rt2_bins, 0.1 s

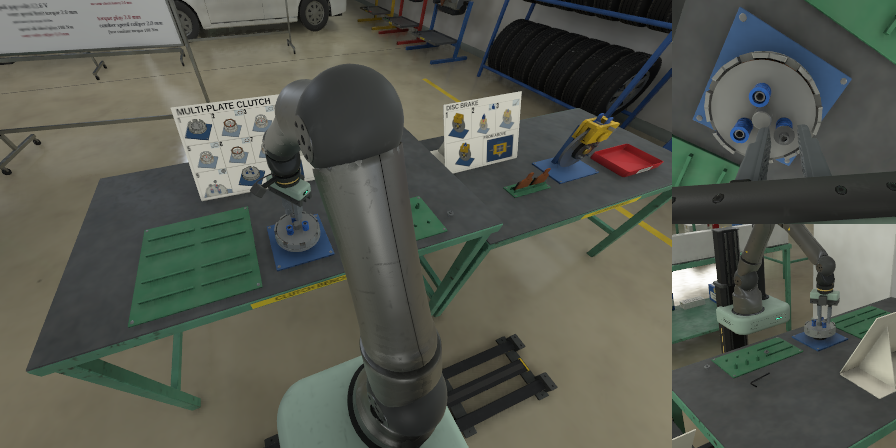R 526 67 92, 0 0 -100, 82 58 0, 27. Base. Camera 6 124 626, 62 -22 -75, -34 -94 0

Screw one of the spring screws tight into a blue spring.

0 128 128 128 128 128 102 251 128 128 128
